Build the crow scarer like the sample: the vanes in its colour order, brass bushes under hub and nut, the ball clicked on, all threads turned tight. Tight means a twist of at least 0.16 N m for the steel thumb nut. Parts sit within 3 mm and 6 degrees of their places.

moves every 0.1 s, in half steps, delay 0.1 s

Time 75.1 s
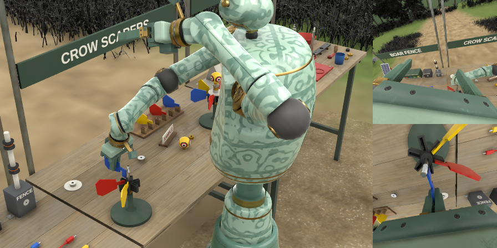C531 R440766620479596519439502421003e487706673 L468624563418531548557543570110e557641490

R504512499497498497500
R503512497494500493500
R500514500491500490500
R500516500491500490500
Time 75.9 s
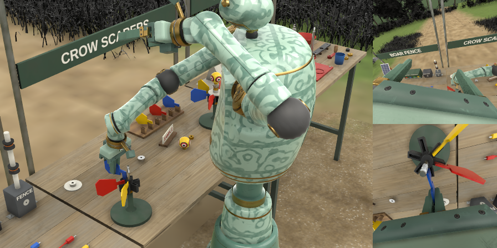C531 R440769620486598512440501420003e487707673 L469624564418531548557543570110e557641490

R504474507499502498500
R507468517
R511474524
R509486518
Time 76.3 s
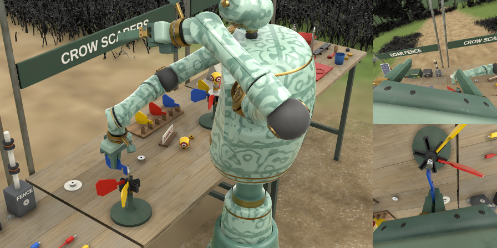C531 R441765622487598512439501421003e486706677 L468624564418531548557543570110e557641490

hold
hold
hold
R495500491503498503500
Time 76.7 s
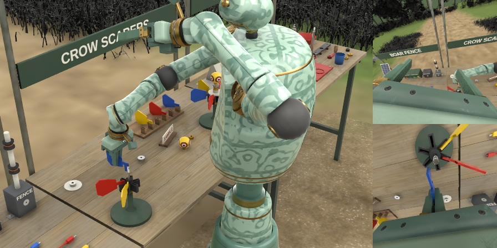C531 R442764624488598512439502421003e486706680 L468624564418531548557543570110e557641490

R492502481504498507500
R491504478504498507500
R492506481504498507500
R493508492507500510500
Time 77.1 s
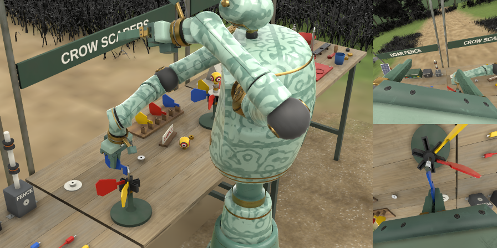C531 R440765620483597515440502420003e486706674 L468624564418531548557543570110e557641490

R496510499508500512500
R500512500505500509500
R504512499
R503512497497500497500
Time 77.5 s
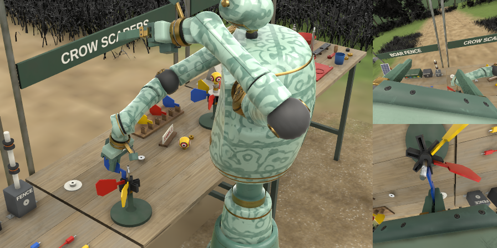C531 R440767619477595519440501420003e487706672 L469624564418531548557543570110e557641490

R501512498493500492500
R502514499493500490500
R500518500493500490500
R501516502496500495500
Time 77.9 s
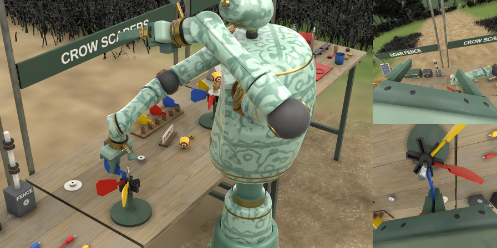C531 R440769619484598513440501420003e488707672 L469624564418531548557543570110e557641490

hold
R502510501501500502500
hold
hold
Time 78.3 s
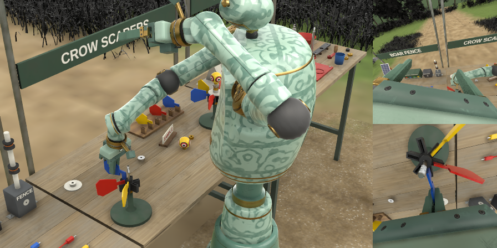C531 R440769619485598512440500420003e488707673 L469624564418531548557543570110e557641490

R501492504502500499500
R502474508
R507466517e488486529
R514474525
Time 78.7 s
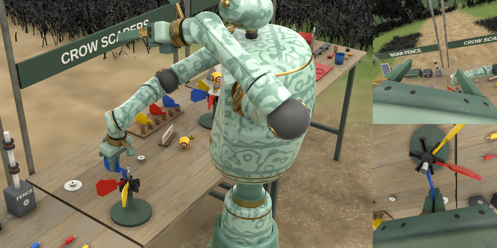C531 R440765621485598512440501420003e486706676 L468624563418531548557543570110e557641490

R509486518499500498500
R502494508
hold
hold
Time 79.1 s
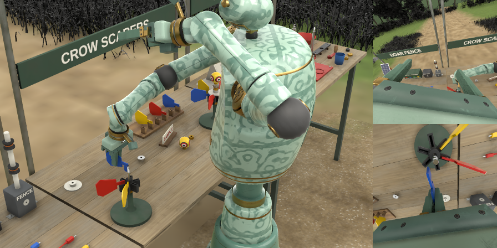C531 R442763624486598512440501420003e486705679 L468624564418531548557543570110e557641490

R495498489503500503500
R490498480507498508500
R490500480507498510500
R493500483507498510500
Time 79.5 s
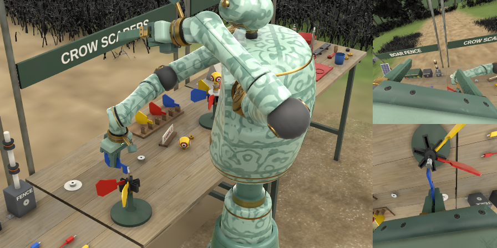C531 R440763620481597516441502419003e486704675 L468624564418531548557543570110e557641490

R497506490504498507500
R500512500504500505500
R501510502
hold
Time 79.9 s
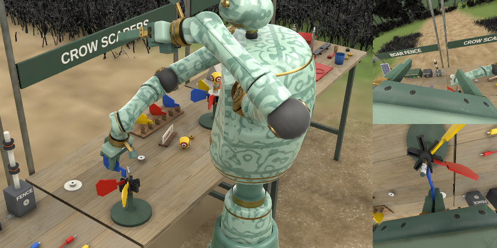C531 R439765619477596519441502419003e486705672 L468624564418531548557543570110e557641490

hold
hold
R501504502
R501508502
R500510500
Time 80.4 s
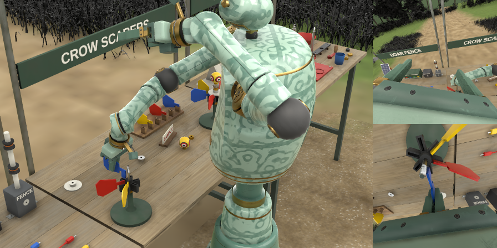C531 R439766619477596518441502419003e486705672 L468624564418531548557543570110e557641490

R500508500
R504508499499500496500
R506510498495500491500
R502514499490500488500
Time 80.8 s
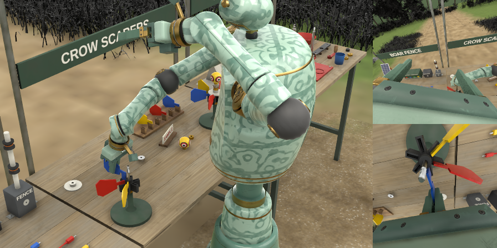C531 R439768619480597517441502419003e487706672 L468624564418531548557543570110e557641490

R502518499490500488500
R504514499494500493500
hold
hold
